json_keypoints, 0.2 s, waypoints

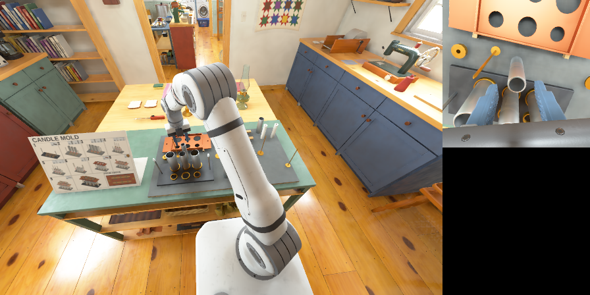R 572 283 157, 0 0 -100, 29 -96 0, 47. Base. Head -7 49. Camera 1 141 739, 65 -8 -75, -12 -99 0
{"arm": {"points": [572.6, 283.1, 277.5, 562.6, 315.1, 157.6, 582.0, 251.3, 157.4]}, "base": [0.0, 0.0, 0.000], "head": [-0.122, 0.855]}

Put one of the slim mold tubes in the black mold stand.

{"arm": {"points": [572.6, 283.1, 263.8, 562.7, 315.2, 143.8, 582.1, 251.3, 143.7]}, "base": [0.1, 0.0, 0.000], "head": [-0.120, 0.855]}
